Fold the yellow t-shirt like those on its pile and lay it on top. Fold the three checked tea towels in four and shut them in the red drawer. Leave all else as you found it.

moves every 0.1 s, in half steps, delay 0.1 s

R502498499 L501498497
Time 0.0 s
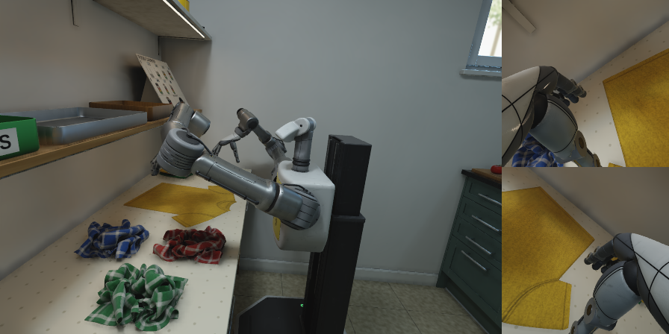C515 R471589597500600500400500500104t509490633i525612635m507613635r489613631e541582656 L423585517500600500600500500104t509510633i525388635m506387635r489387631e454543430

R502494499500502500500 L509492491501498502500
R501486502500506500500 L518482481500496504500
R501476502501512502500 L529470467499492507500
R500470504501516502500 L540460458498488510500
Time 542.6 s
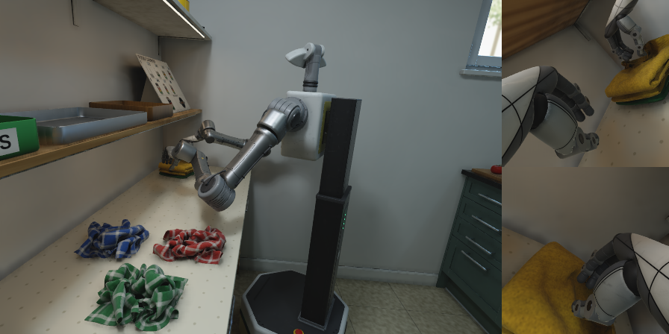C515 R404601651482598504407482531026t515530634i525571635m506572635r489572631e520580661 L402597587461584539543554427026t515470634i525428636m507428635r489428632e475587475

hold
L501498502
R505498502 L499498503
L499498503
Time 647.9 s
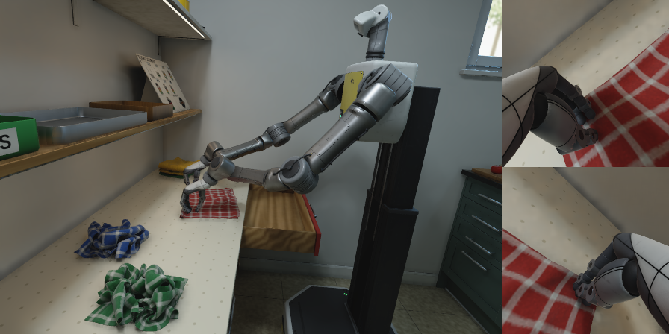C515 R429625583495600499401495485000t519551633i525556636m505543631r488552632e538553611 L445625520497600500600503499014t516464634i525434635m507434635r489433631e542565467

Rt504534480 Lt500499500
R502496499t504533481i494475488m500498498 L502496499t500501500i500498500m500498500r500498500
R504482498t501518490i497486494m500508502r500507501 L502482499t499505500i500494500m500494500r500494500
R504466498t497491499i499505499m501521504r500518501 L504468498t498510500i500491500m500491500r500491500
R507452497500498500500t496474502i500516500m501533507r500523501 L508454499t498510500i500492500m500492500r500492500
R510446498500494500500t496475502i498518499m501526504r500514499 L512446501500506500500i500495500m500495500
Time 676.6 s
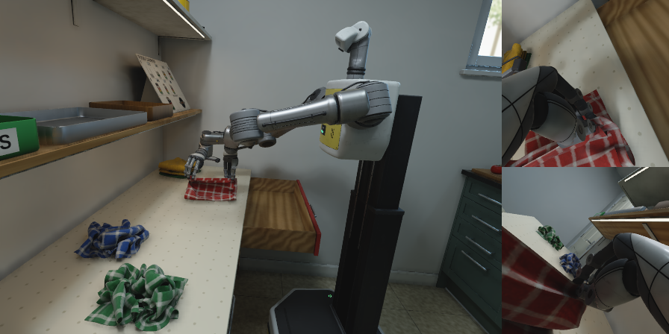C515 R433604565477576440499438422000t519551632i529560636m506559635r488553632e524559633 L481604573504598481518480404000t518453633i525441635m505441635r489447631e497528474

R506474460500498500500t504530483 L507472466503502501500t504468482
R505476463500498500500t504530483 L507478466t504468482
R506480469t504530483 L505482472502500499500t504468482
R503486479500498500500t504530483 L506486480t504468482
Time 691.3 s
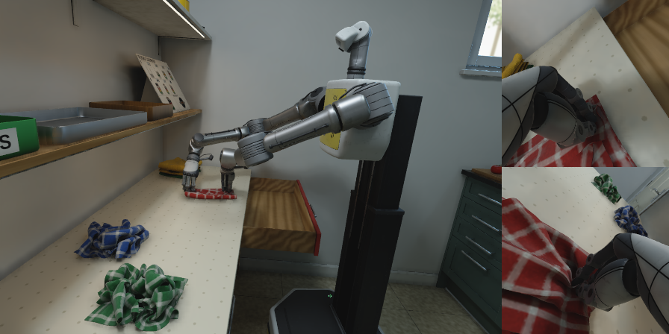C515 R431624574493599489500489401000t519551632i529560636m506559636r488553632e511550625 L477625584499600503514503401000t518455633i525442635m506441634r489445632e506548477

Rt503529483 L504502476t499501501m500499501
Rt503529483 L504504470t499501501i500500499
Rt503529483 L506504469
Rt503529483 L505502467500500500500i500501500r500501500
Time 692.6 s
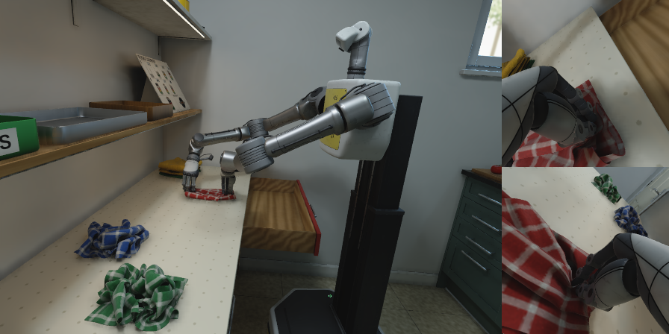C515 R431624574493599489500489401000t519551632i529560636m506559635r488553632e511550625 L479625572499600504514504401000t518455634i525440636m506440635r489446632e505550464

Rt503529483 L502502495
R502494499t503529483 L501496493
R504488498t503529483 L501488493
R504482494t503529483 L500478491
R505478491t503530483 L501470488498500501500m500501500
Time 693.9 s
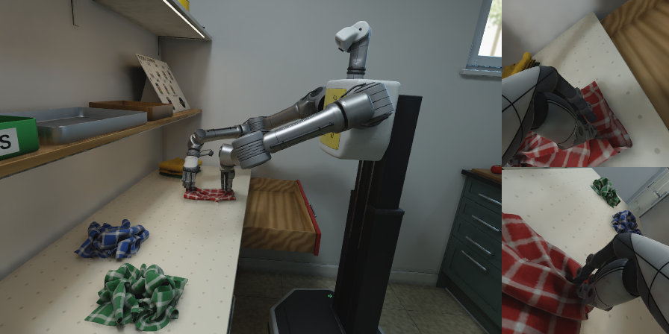C515 R431618570493599491501491400000t519551632i529560636m506559636r488553632e511548627 L478617567499600503513503401003t517459634i525440635m506440635r489439632e502545458

R503496497t503530483 L495496494500508500500
Rt503530483 L489496490500514500500
Rt503529483 L483496488498520501500
Rt503530482 L480496485497522499500
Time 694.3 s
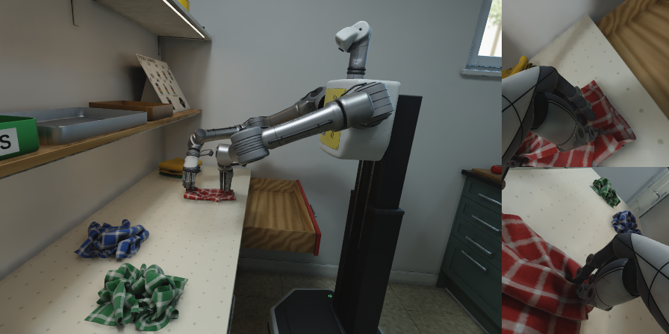C515 R431618570493599491501491400000t519551632i529560636m506559636r488553632e511548627 L476616566499600503505503400008t516462634i525437635m506437635r489436632e501541459

Rt503530483 L477498484497524499500
Rt503530483 L475498483500526500500
Rt503530483 L474500481500526500500
Rt503530482 L474504481500524500500
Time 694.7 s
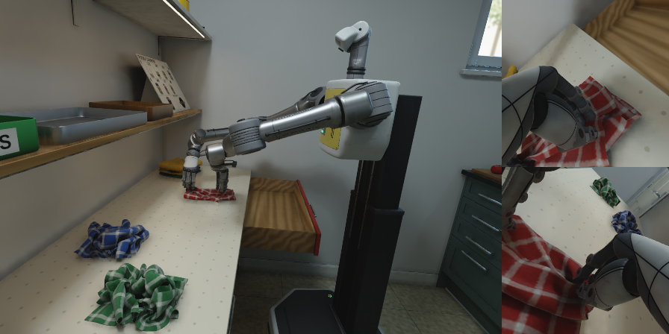C515 R431618570493599491501491400000t519551632i529560636m506559636r488553632e511548627 L470616563500600502486502401008t516462634i525437635m506437635r489436632e498535462

Rt503530482 L476510482500520500500
Rt503530482 L483510486498516501500
Rt503530483 L489506490498512501500
Rt503530483 L497502493
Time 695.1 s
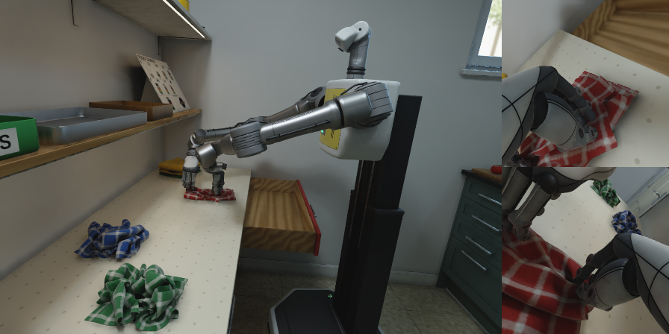C515 R431618570493599491501491400000t519551632i529560636m506559636r488553632e511548627 L465619560500600502472502404008t516462634i525437635m506437635r489436632e500538466

Rt503530483 L500500496
Rt503530482 L501498497500500500500
Rt503530482
Rt503530482
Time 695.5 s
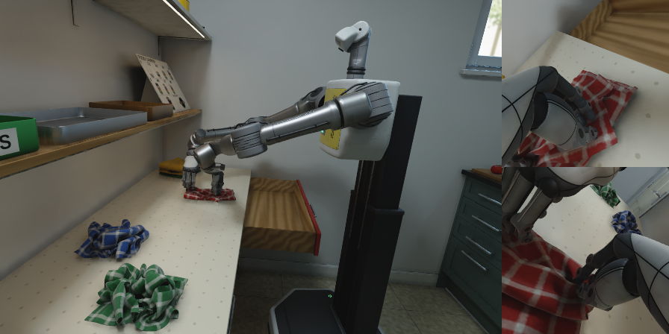C515 R431618570493599491501491400000t519551632i529560636m506559636r488553632e511548628 L464619559501600502470502405008t516462634i525437635m506437635r489436632e500538467

Rt503530483 L503500497
Rt503530483 L503508497
Rt503530483 L504520498
Rt503530482 L504526498
Rt503530482 L504522498
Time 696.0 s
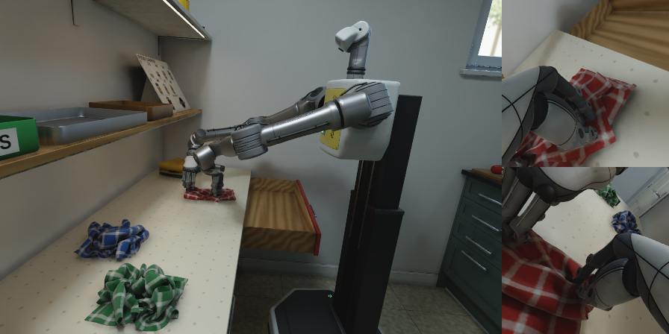C515 R431618570493599491501491400000t519551632i529560636m506559636r488553632e511548627 L464622559501600502471502404008t516462634i525437635m506437635r489436632e501540468

Rt503530482 L504514498i500499500
Rt503530483 L504502498
Rt503530483
Rt503530483 Li501499501
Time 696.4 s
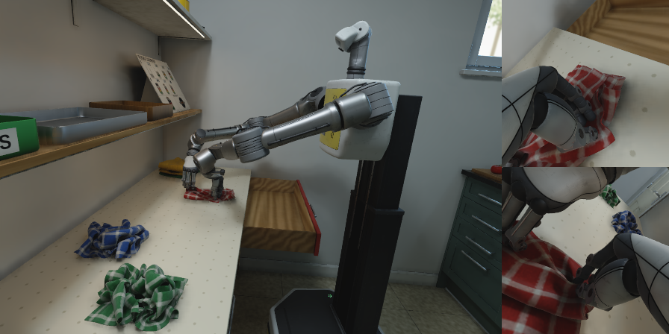C515 R431618570493599491501491400000t519551632i529560636m506559636r488553632e511548627 L465625559501600502470502404009t516462634i524438635m506437635r489436632e502542469

Rt503530482
Rt503530482 L504500498
Rt503530482 L504502498
Rt503530483 Li500498500
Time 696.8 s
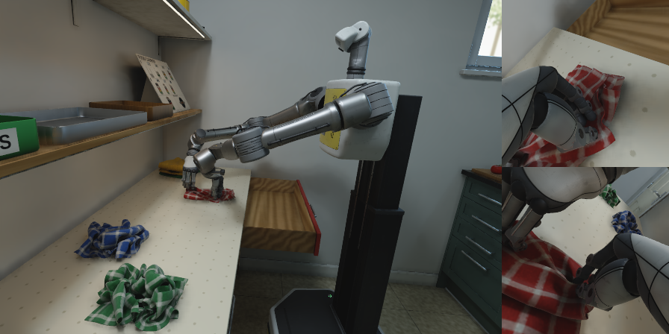C515 R431618570493599491501491400000t519551632i529560636m506559636r488553632e511548627 L465625559500600502471502404009t516462634i525438635m506437635r489436632e502542469

Rt503530483
Rt503530483 Lt500499500i500497501
Rt503530482
Rt503530482
Rt503530482 Lm500499501
R502496495t503530483 L504502494
R503494488t503530483 L506502489500498500500
R505492478503498501500t503530483 L511502482500494500500
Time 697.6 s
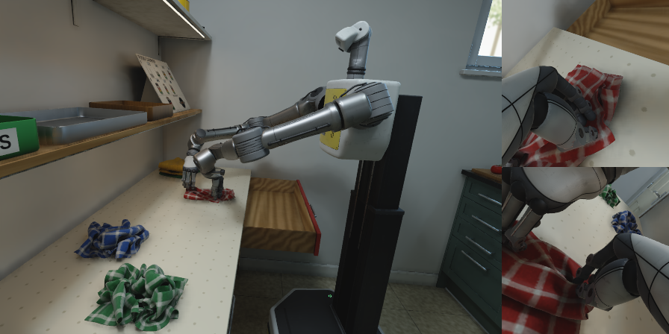C515 R431618570493599491501491400000t519551632i529560636m506559636r488553632e511548627 L465625559500600502471502404009t517462634i525437636m506437636r489436632e502542469

R507490468503496503500t503530482 L516504473500492500500
R508488459503496503500t503530482 L518504468500492500500
R507492457503498503500t503530482 L521506464498490501500
R508494455503498501500t503530483 L521506464498490501500t500501500i501501500m500500499
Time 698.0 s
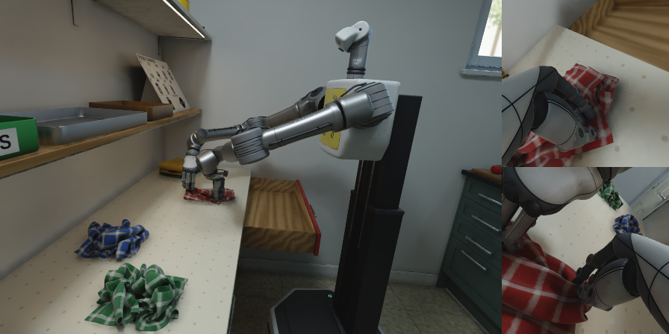C515 R432616563492599493504493400000t519551632i529560636m506559636r488553632e510547626 L467625554500600502476502403010t517461634i525434636m506436636r489436632e501542461

R508494455503498501500t503529483 L521508464499490498500i501502499m500501499
R507494453503498501500t503529483 L519506465499490498500
R508496455503498501500t503530483 L520504467500488500500i500502499m500502500e499492465
R508498455t503530483 L520502467500488500500e501492464
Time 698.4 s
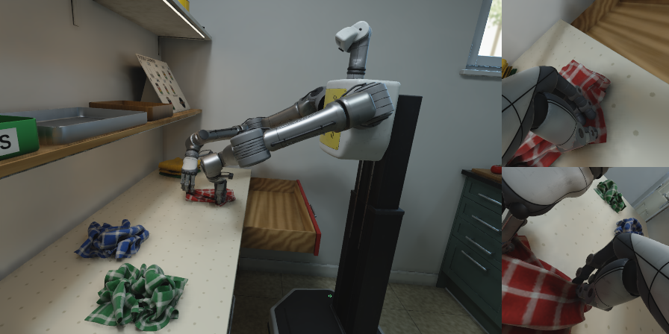C515 R434616553491599495505495400000t519551632i529560636m506559636r488553632e509548623 L471625548500600502484502401009t517461634i526436635m506436635r489436632e501541451

R508500455502498499500t503530483 L520502467497490499500i499502500
R508502455t503530482 L520502467497490499500
R507502457501498502500t503530482 L520502467500490500500m500499500
R508502455501498502500t503530482 L519502465500490500500
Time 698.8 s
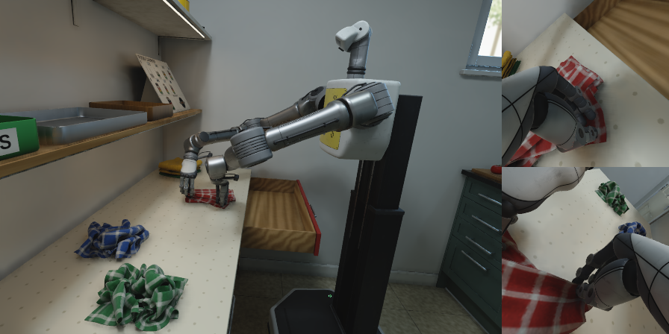C515 R435616544492600496506496400000t519551632i529560636m506559636r488553632e507549618 L474625541500600502492502400009t517462634i525436636m506438635r489436632e502539443

R508504455503498501500t503530483e484500470 L521502464500490500500i500503499
R508504455t503529483 L520504467500490500500
R509504456500498500500t503529483 L520502467500490500500
R508504455t503530483 L520502467499490498500t500502501
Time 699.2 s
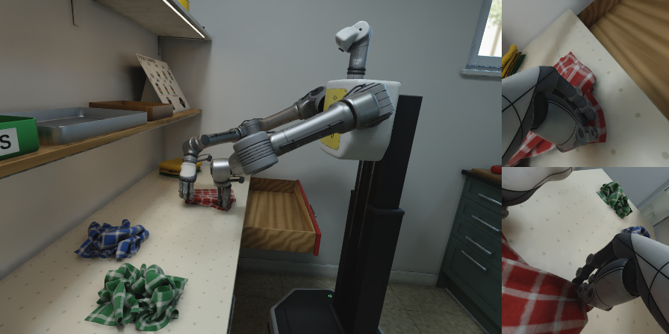C515 R436618535492600497508497400000t519551632i529560636m506559636r488553632e504550613 L477625535499600502500502400008t517461634i525437635m506437635r489436632e505541434

R508506455501498502500t503530483 L520502467499490498500
R507506457503498501500t503529483 L518502468500490500500
R509506456t503529482 L518502468500490500500t499503501
R508506455t503530482 L518502468500492500500t499504501
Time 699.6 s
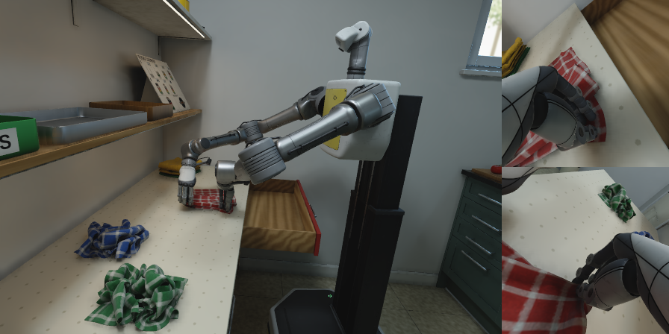C515 R437619525492600497509498400000t519551632i529560636m506559636r488553632e503551606 L481625528500600502508502400007t517460634i525438635m506437635r489436632e509544426

R507508457501500502500t503529483 L518502468500492500500
R508508459t503529483 L517502470500492500500t499505501
R508508464501498502500t503529483 L515502471499492498500t499505501
R506506469t503529483 L513502476499492498500t499506501
